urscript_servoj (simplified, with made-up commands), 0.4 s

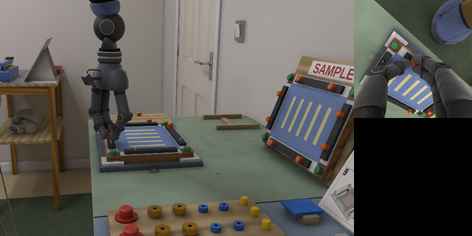R joints 117 38 -117 131 -69 10 41, 578 -163 77, 0 0 -100, -75 66 0, 4, tips 0 -18 176, 15 7 177, -15 9 178. Torso joints 623. Base. Camera 721 -1117 339, 3 97 -23, 100 -2 3
servoj([2.0462, 0.6679, -2.0428, 2.2777, -1.2122, 0.1735, 0.7070])
rq_move(249)
set_thumb([0.000, -0.018, 0.176])
set_index([0.015, 0.007, 0.177])
set_middle([-0.015, 0.009, 0.178])
set_torso([0.623])
set_base([0.000, 0.000, 0.0000])

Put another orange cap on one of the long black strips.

servoj([2.0331, 0.6652, -2.0467, 2.2758, -1.2098, 0.1591, 0.7072])
rq_move(255)
set_thumb([0.000, -0.016, 0.175])
set_index([0.015, 0.005, 0.177])
set_middle([-0.015, 0.007, 0.177])
set_base([0.000, 0.000, -0.0004])
